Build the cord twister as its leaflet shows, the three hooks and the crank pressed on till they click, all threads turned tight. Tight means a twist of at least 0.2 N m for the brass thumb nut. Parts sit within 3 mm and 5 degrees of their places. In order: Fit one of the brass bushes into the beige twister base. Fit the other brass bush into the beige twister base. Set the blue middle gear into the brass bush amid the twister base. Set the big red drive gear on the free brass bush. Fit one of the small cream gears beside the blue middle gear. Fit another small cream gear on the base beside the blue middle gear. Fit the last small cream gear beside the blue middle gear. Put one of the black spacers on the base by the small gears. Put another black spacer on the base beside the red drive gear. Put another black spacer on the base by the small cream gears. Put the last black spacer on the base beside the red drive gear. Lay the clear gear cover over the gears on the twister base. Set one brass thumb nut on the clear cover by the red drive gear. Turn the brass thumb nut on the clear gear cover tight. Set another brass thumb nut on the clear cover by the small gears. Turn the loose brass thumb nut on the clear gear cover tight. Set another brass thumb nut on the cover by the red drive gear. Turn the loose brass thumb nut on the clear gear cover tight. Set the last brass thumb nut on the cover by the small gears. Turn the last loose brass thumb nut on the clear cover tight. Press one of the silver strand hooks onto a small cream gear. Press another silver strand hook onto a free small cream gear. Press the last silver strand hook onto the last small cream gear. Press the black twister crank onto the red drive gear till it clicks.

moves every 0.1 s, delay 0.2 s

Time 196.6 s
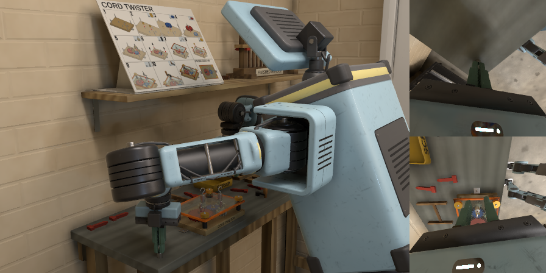C512 R524608594500600500592500460028e583560643 L469632504499600499599501485003e469555431

R526503527500464499500
R526504528500464499500
R526507528500465500500
R525511527500466500500e537499505
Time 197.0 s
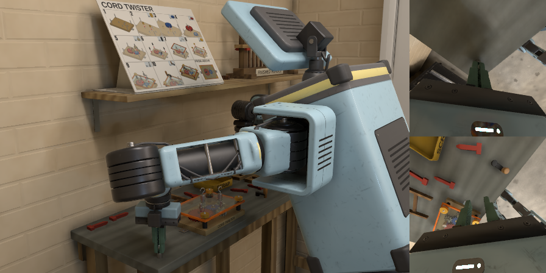C512 R536609607500600499599501514028e600560649 L469632504499600499599501485003e469555431

R522519523501469500500e532500503
R516525518501474500500e524506501
R510526511500481499500
R504522505500487500500
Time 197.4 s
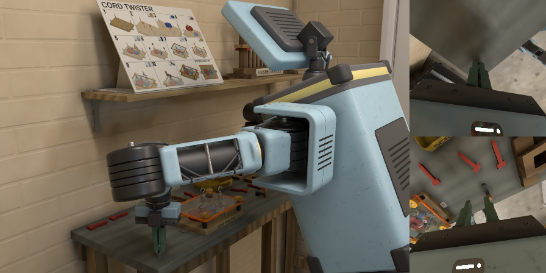C512 R547614618499600499580501560028e616560652 L469632504499600499599501485003e469555431

R502514501500493500500
hold
hold
hold
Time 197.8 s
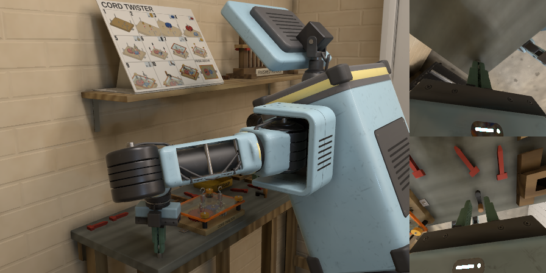C512 R550623621500600499565501576028e620564652 L468632504499600499599501485003e469555431

L500489500
L500476501
R500500500 L503466505
L507463510
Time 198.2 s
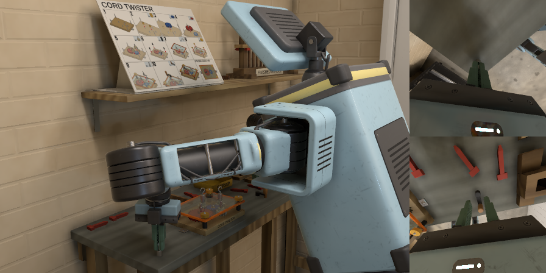C512 R550623621500600499565501576028e620564652 L468628504499600500599501485003e469555430

L513467520e491486519
L521475529e486486531
L527485537e484489544
L531492543e483492552
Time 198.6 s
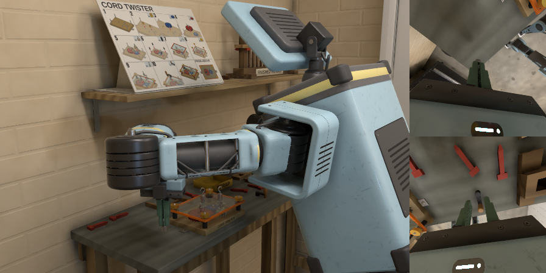C512 R550623621500600499565501576028e620564652 L473614511499600500599501485003e468550433

L532496546e486493558
L533498546e491494562
L533496546e496492560
L534498545
